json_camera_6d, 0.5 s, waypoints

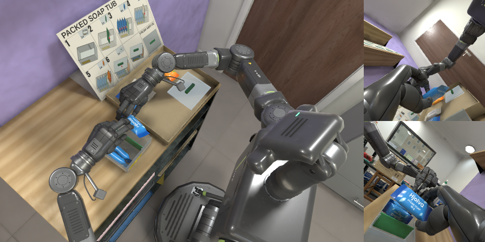R -183 -13 831, -45 76 46, -42 28 -87, 48, tips 15 19 124, 23 83 125, 6 80 125, -10 43 56, -22 42 51. L -177 33 773, 43 -30 85, -44 75 49, 31, tips 15 -24 124, 24 -70 126, 7 -70 125, -10 -41 66, -22 -39 60. Base. Camera 1733, 13 -46 -88
{"right": {"position": [-0.183, -0.013, 0.831], "rotation": [0.789, 0.584, -0.192, -0.417, 0.278, -0.865], "gripper": 0.048, "thumb": [0.015, 0.019, 0.124], "index": [0.023, 0.083, 0.125], "middle": [0.006, 0.080, 0.125], "ring": [-0.010, 0.043, 0.056], "little": [-0.022, 0.042, 0.051]}, "left": {"position": [-0.177, 0.033, 0.773], "rotation": [0.786, 0.588, -0.193, -0.440, 0.751, 0.492], "gripper": 0.031, "thumb": [0.015, -0.024, 0.124], "index": [0.024, -0.070, 0.126], "middle": [0.007, -0.070, 0.125], "ring": [-0.010, -0.041, 0.066], "little": [-0.022, -0.039, 0.060]}, "base": [0.000, 0.000, 0.000]}

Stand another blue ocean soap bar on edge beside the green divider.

{"right": {"position": [-0.183, -0.013, 0.831], "rotation": [0.789, 0.584, -0.193, -0.417, 0.278, -0.865], "gripper": 0.033, "thumb": [0.016, 0.036, 0.121], "index": [0.023, 0.074, 0.125], "middle": [0.006, 0.073, 0.124], "ring": [-0.011, 0.042, 0.056], "little": [-0.022, 0.042, 0.051]}, "left": {"position": [-0.166, 0.025, 0.797], "rotation": [0.709, 0.639, -0.299, -0.462, 0.741, 0.488], "gripper": 0.021, "thumb": [0.015, -0.029, 0.124], "index": [0.024, -0.062, 0.125], "middle": [0.007, -0.064, 0.125], "ring": [-0.010, -0.040, 0.066], "little": [-0.022, -0.039, 0.060]}, "base": [0.000, 0.000, 0.000]}
